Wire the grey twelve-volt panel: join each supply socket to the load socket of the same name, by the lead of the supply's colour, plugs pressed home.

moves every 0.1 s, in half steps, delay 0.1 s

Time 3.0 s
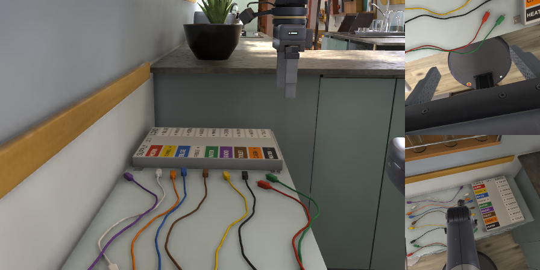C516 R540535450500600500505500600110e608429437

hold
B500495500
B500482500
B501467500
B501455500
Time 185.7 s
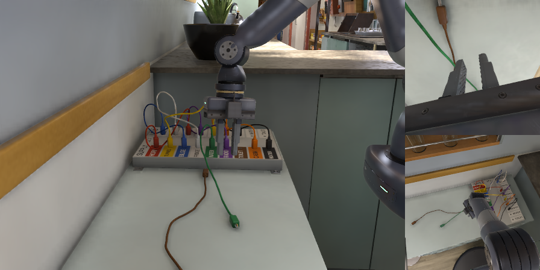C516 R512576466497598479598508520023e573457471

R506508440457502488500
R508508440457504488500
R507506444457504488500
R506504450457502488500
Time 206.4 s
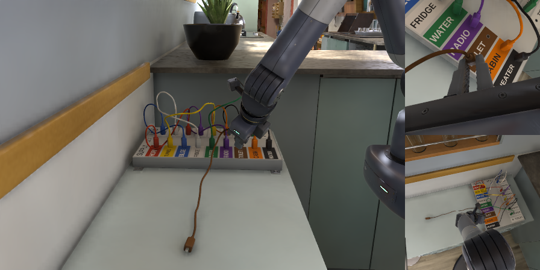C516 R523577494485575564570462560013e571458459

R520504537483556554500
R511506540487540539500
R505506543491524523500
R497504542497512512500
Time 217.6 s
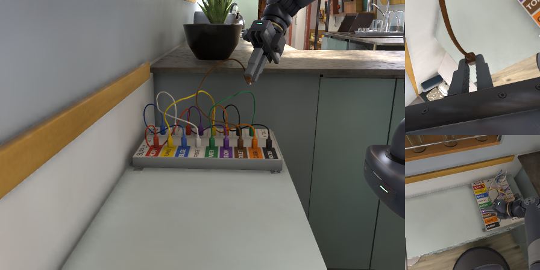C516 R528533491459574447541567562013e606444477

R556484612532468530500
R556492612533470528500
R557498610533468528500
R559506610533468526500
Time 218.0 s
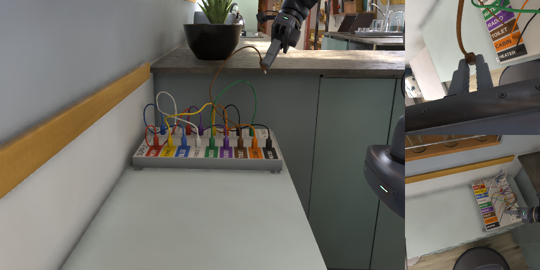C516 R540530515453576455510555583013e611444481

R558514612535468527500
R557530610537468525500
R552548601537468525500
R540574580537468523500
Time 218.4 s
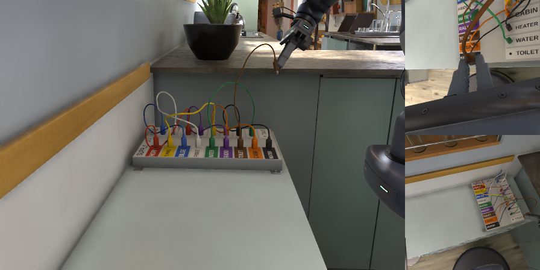C516 R552534538448577463480531593013e612446491

R527600556538470521500
R509614525530476518500
R494620499523482513500
R480614485513490506500
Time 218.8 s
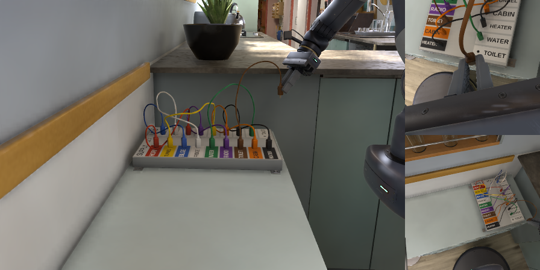C516 R557556548443576470458504591013e610452506

R472602480
R464576479
R460550479
R468530482
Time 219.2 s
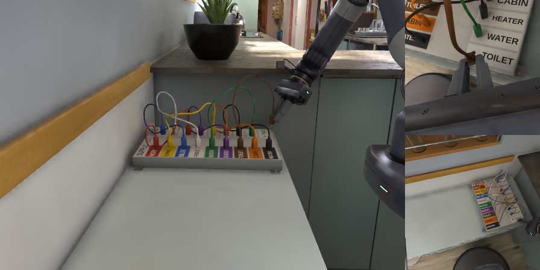C516 R550576544443577471455500590013e603461516

R479516487
hold
R496500498
hold
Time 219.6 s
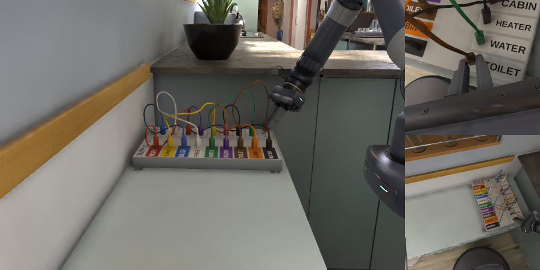C516 R546579542443577472456500590013e599463518

hold
hold
hold
hold
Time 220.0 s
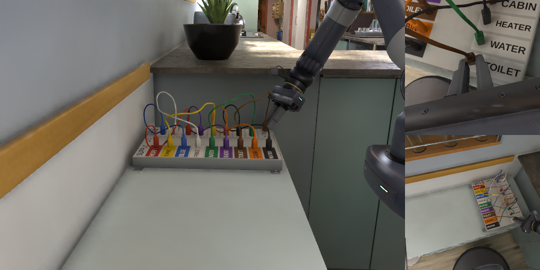C516 R546579542443577472456500590013e599463518

hold
hold
R500506500
R500512500
R500512500
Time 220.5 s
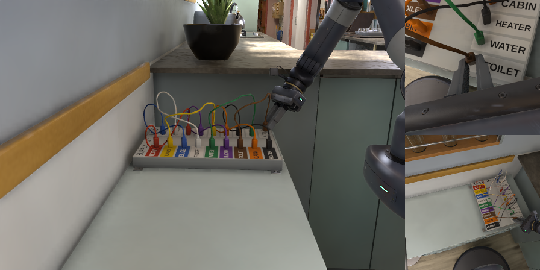C516 R546580542443577472456500590013e599463518

R500512500
R502512500
R502514498
hold
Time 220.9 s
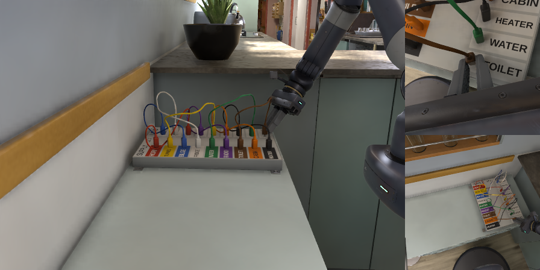C516 R546582542442576471456500590013e598465520

hold
hold
hold
R502514498
R502518498
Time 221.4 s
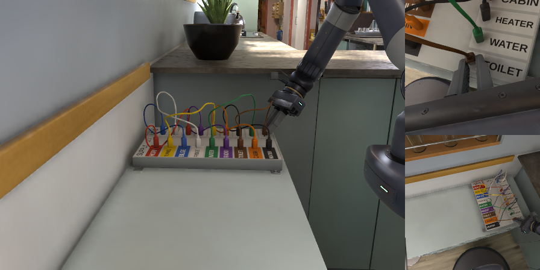C516 R546582542442576471456500590013e598465520

R502518498
R502514498
R502516500
R502514500
R502510500
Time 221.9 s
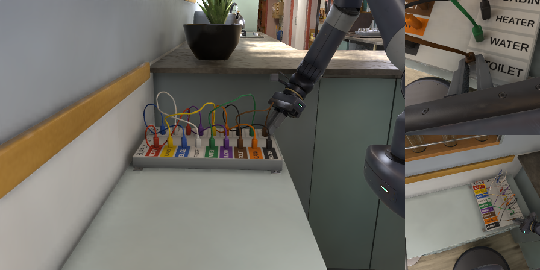C516 R546584542441576471456500590013e598466521

R500504500
R500502500
R500498500
hold
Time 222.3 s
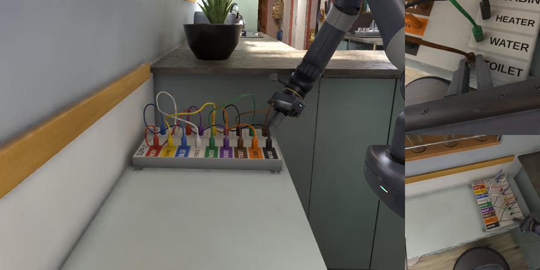C516 R546584542442576471456500590013e598466520

hold
R502498500500500500510
R502498500500500500505
hold
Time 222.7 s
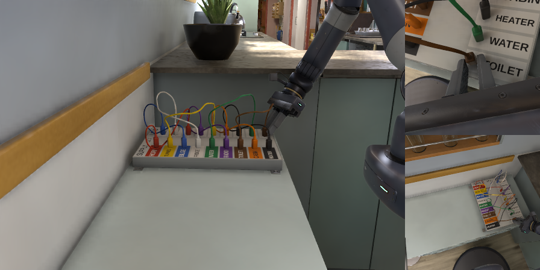C516 R546583542443577472456500590021e598466520

hold
R504496501502500498500
R513488506505500493500
R528474514503500492500
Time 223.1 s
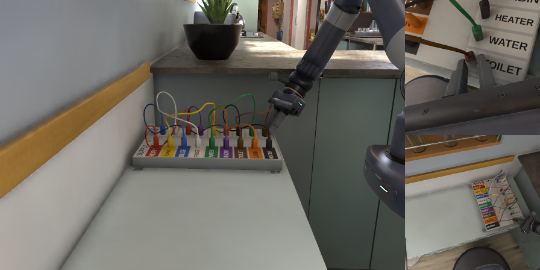C516 R547583543444578472456500590018e598465520

R546454522
R553432525500500502500
R550410522497500506500
R536408517497500508500
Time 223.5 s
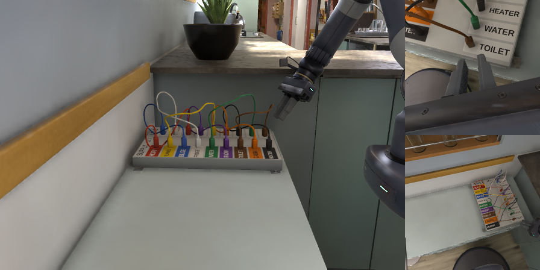C516 R556571547444579473456500590018e605459515

R525420509498500504500
R515442506
R508462503
R504480501
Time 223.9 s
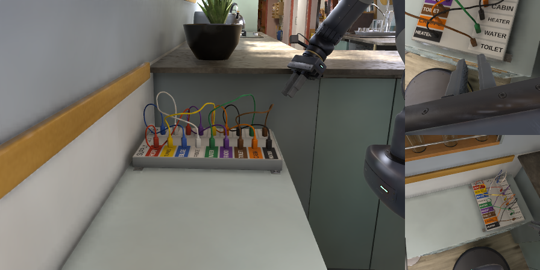C516 R561555550443577472456500590018e612453507

R500490500
R500498500
hold
hold
hold
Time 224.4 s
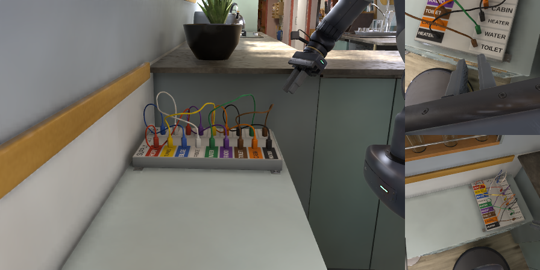C516 R562553550443577472456500590018e613452506

hold
R498500500
hold
R498500498
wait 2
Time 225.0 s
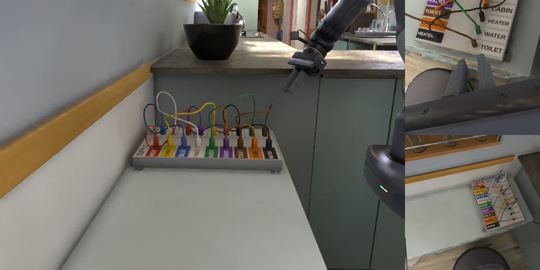C516 R561553550443577472456500590018e612452506

R500500500
hold
hold
hold
